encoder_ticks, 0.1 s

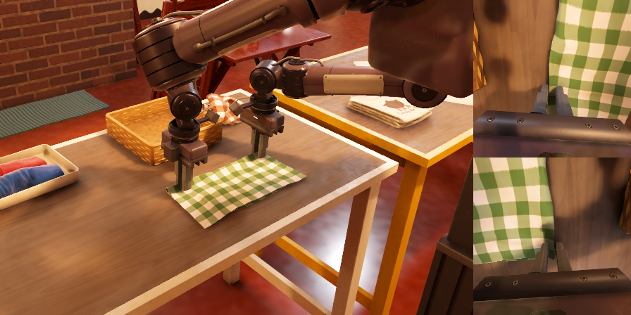R joints 14 -6 -26 69 -2 -83 -62, 488 -21 15, 3 0 -100, 100 2 3, 14. L joints 54 37 -84 72 -63 -22 29, 484 221 14, 3 0 -100, -100 -2 -3, 13. Torso joints 860. Base. Camera -335 810 666, 64 -59 -50, -66 -75 4
2212,1980,1748,2837,2025,1104,1340,14,2661,2474,1095,2873,1329,1794,2377,13,860,0,0,2048

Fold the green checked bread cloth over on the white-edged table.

2212,1981,1748,2832,2026,1110,1340,13,2660,2472,1094,2870,1334,1793,2376,13,859,0,0,2048
